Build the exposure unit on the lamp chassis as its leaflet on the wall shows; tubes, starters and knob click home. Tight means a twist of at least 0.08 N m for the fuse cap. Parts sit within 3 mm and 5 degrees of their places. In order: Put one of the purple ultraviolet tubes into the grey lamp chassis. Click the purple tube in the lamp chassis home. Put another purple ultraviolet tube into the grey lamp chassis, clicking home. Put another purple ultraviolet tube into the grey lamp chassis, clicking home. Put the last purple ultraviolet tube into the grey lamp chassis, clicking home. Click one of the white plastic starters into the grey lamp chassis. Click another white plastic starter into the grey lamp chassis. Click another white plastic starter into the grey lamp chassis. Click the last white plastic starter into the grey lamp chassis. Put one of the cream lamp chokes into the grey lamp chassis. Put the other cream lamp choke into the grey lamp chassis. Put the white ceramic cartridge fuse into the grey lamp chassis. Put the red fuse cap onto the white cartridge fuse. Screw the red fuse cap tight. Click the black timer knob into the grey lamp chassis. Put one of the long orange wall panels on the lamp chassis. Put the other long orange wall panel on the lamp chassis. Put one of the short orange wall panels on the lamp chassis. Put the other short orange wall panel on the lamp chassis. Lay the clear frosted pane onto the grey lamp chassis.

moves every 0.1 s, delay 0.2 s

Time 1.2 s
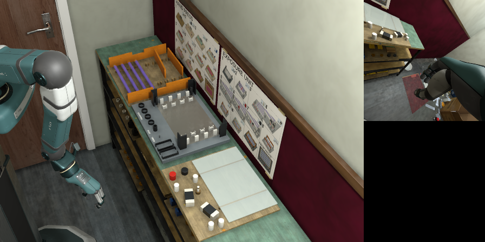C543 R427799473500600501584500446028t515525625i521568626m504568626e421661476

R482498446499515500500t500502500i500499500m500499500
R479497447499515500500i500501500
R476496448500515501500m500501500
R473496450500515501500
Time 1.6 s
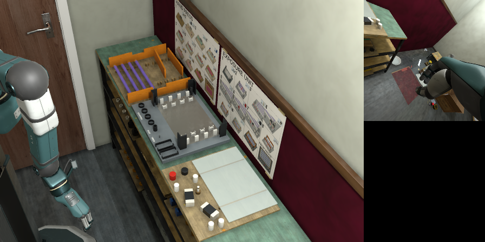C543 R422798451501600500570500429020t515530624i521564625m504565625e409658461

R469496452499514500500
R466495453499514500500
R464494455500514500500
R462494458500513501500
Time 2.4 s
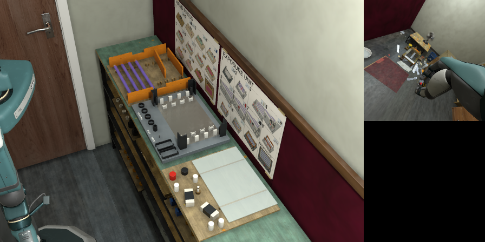C543 R395794413500600500536500407023t515528625i521566625m504566625e381654444

R452493469500513501500
R450493473500512501500
R449492475500512501500
R450492478500512500500
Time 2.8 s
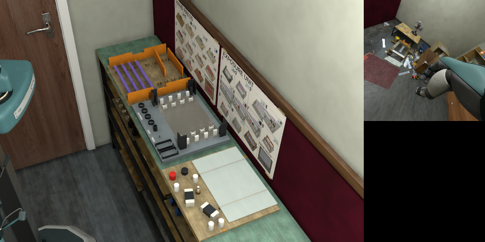C543 R376791400500600500517500401023t515528625i521566625m504566625e366652441

R451492481499511500500
R459493486499509501500
R470495490500506501500
R483498495
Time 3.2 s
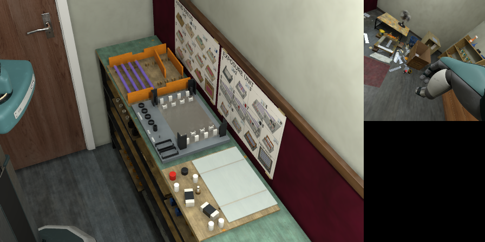C543 R356788391500600500500500400023t515528625i521566625m504566625e353650440

R493499498500501500500
hold
R499500500
hold
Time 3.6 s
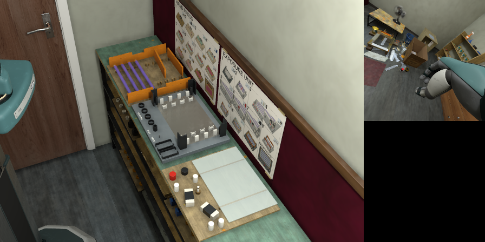C543 R350787389500600500496500400023t515528625i521566625m504566625e348649440

B500500501
R500500500500500500500 B502500505
B503500511
B505500518
B506500523
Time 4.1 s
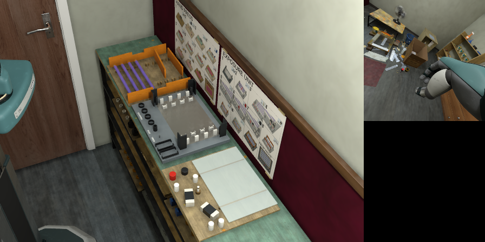C543 R351787389500600500497500400023t515528625i521566625m504566625e349649440

B508500528
B510500534
R501500501 B512500539
B513501544
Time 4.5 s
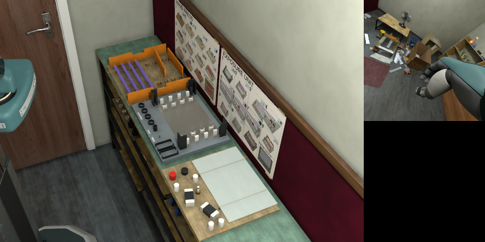C543 R363787390500600500504500400023t515528625i521566625m504566625e356649441

B514501549
B515501553
B516501557
R501500500 B518501561
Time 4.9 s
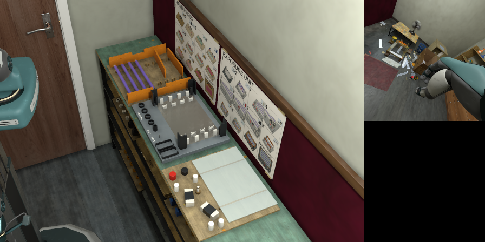C543 R386787395500600500518500402023t515528625i521566625m504566625e371649445

B519501566
B520501569
B521501573
B522502576
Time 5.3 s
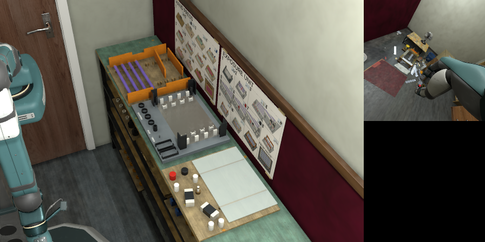C543 R416787407500600500536500407023t515528625i521566625m504566625e391649453

B523502579
B524502581
B524502582
B525502585
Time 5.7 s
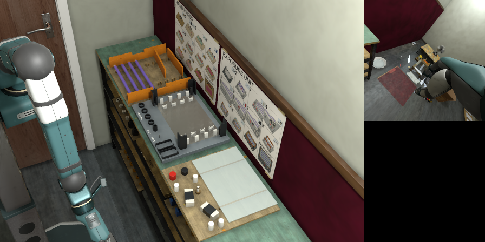C543 R448787429500600500556500417023t515528625i521566625m504566625e413649467

R500499501 B525502585
B525502587
B525502588
B526502588
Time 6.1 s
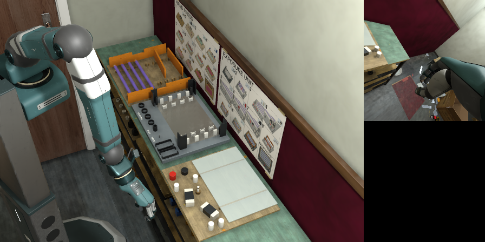C543 R477787460500600500575500434023t515528625i521566625m504566625e433649489

B526502587
B525502588
B525503587
B525503586
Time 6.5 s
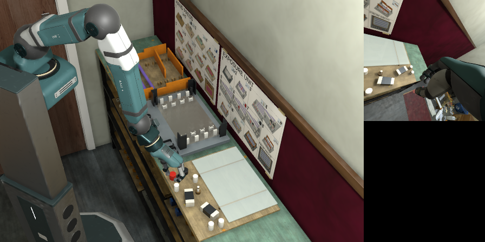C543 R497787500500600500589500455023t515528625i521566625m504566625e448649516

B525502583
B524502580
B523502579
B522502578
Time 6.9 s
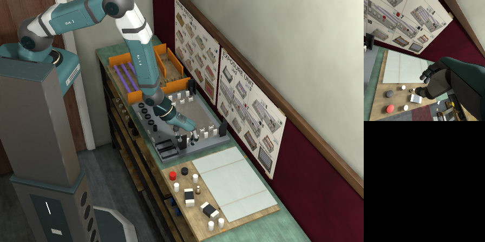C543 R507787542500600500598500479023t515528625i521566625m504566625e455649545

B521502575
R500500500 B521502571
B520502567
B518502563
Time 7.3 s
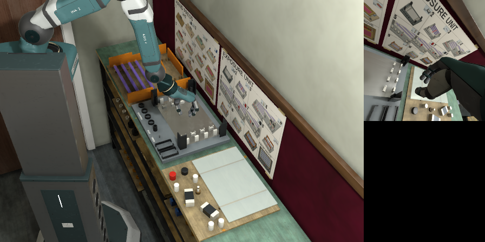C543 R506787581500600500600500502023t515528625i521566625m504566625e455649573

B517502560
B516502556
B515502551
R500500500 B513502546
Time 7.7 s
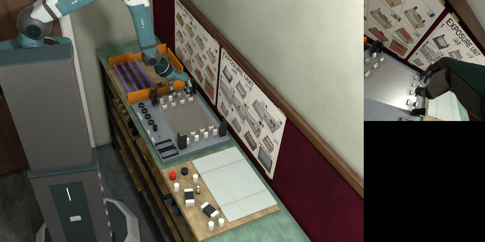C543 R499787612500600500598500521023t515528625i521566625m504566625e450649595

B512502541
B510501536
B509501531
B507501526
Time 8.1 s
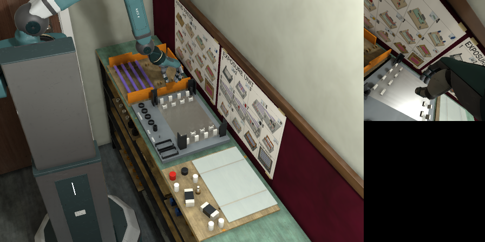C543 R491787633500600500594500534023t515528625i521566625m504566625e444649610

B506501521
R500500499 B504501516
B503501511
hold
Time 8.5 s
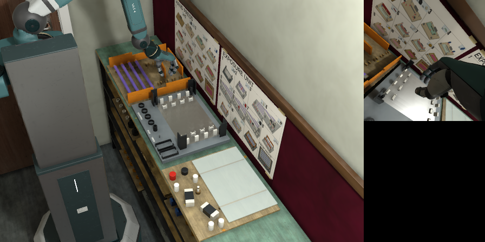C543 R485787643500600500592500540023t515528625i521566625m504566625e440649619

B506501502
B517501501
B530501498
B541500492
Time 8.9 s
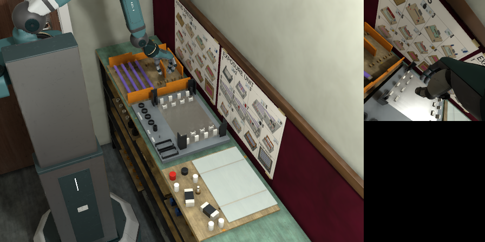C543 R483787647500600500591500542023t515528625i521566625m504566625e438649621

B551500490
B559500491
B564499492
B566499492
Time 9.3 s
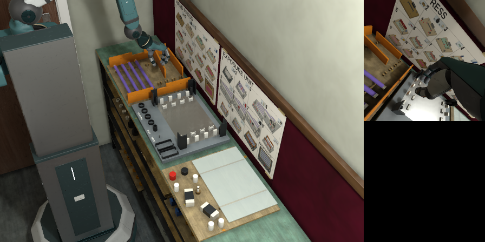C543 R474787665500600500590500543023t515528625i521566625m504566625e431649637

B566499494
B563499495
B558498495
B551498495
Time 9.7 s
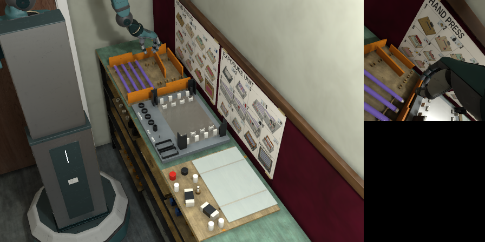C543 R463787690500600500591500542023t515528625i521566625m504566625e419649661

B542498498
B530498500
B517498501
hold
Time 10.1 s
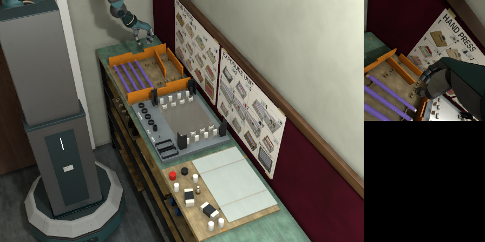C543 R455787707500600500591500541023t515528625i521566625m504566625e410649681

hold
hold
hold
hold
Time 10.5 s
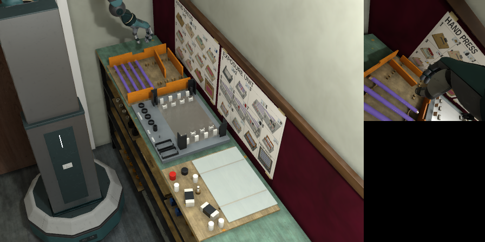C543 R454787709500600500591500541023t515528625i521566625m504566625e409649685

hold
hold
hold
hold
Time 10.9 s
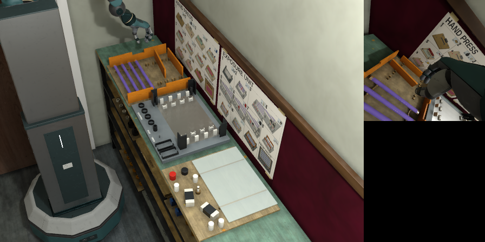C543 R454787710500600500591500541023t515528625i521566625m504566625e409649685

B500500500
hold
hold
hold
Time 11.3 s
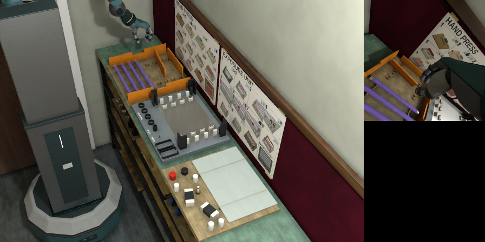C543 R454787710500600500591500541023t515528625i521566625m504566625e409649685

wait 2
R500502500
R500507500e500507500
R500513500e500514500
R500519500e500519500
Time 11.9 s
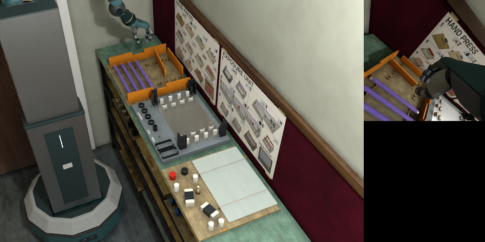C543 R454788710500600500591500541023t515528625i521566625m504566625e409650685

R500524500e501524501
R500526500e502526501
R500523500e501523500
R500520500e500520500
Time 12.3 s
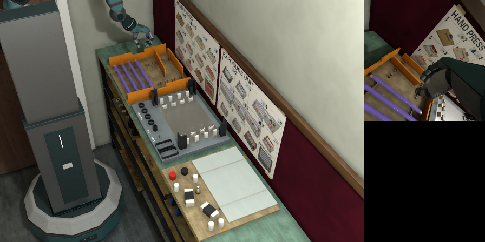C543 R454796710500600500591500541023t515528625i521566625m504566625e409658685

R499520500e500520500
R500519500e500519500
R500520500e500520500
R500519500e499519500
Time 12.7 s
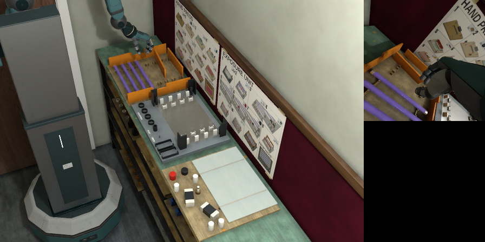C543 R454805710500600500591500541023t515528625i521566625m504566625e409667685

R500521500e500521500
R500520500e500521500
R500521500e500521500
R500520500e500520500
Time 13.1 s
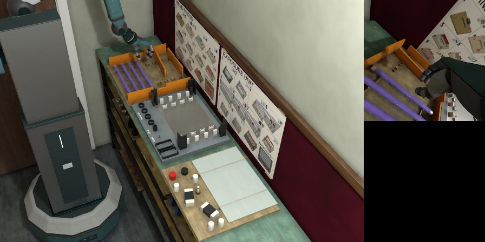C543 R454814710500600500591500541023t515528625i521566625m504566625e409676685

R500519500e500519500
R500518500e500519500
R500517500e499517499
R500512500e497513499
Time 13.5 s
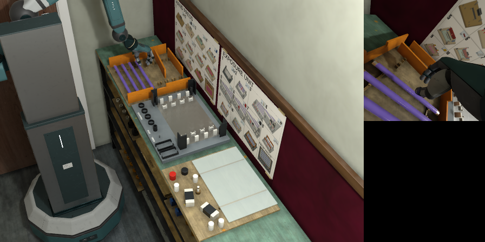C543 R454822710500600500591500541023t515528625i521566625m504566625e409684685

hold
hold
hold
hold
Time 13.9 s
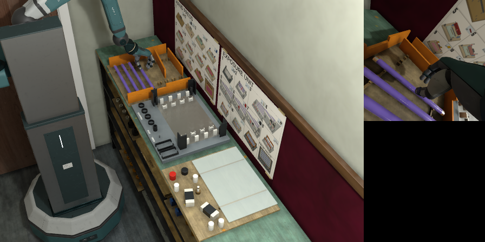C543 R454827710500600500591500541023t515528625i521566625m504566625e409689685

hold
hold
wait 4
R500507499
R502515499
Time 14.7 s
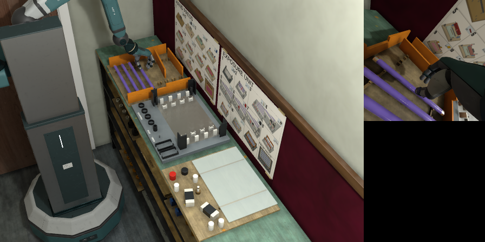C543 R454827710500600500591500541023t515528625i521566625m504566625e409689685

R503523499500501500500
R503526499
R501522500
R500514500
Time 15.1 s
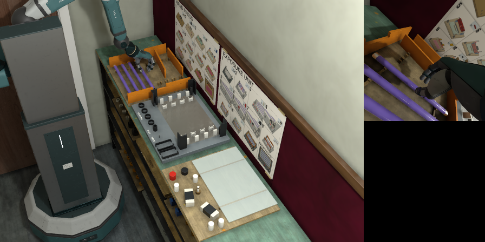C543 R455833709500600500591501541023t515528625i521566625m504566625e411694686

R500507500
hold
R500500500
Rt500506500i500495500m500495500
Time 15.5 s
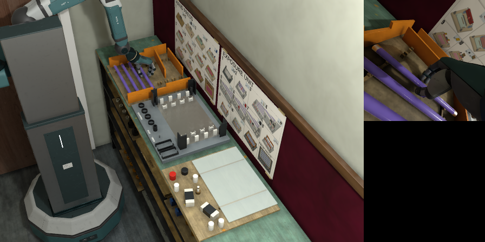C543 R455840709499600500591501541023t515528625i521566625m504566625e413701686

hold
Rt500503500i500495500m500495500
Rt500500499i500495500m500495500
Ri500495500m500495500
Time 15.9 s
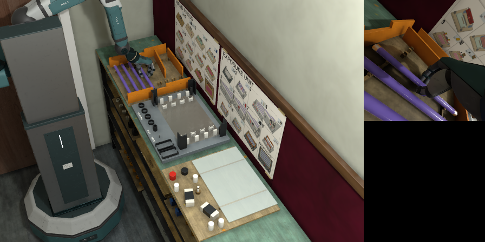C543 R455840709500600500591500541016t515531625i521561625m504561625e413701686

Ri500495500m500495500
Ri500494500m500499500
Rt500506499i500498499m500499499
Rt501512497i499496497m500498498
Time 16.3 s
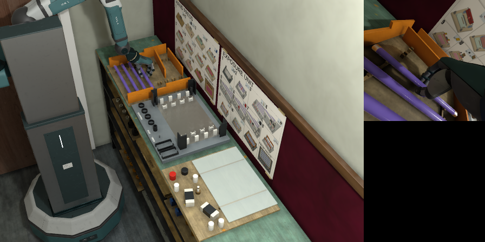C543 R455840709500600500591500541013t515529624i521557626m504557626e413701686

Rt501516496i499493496m500496498
hold
Rt501513496
hold
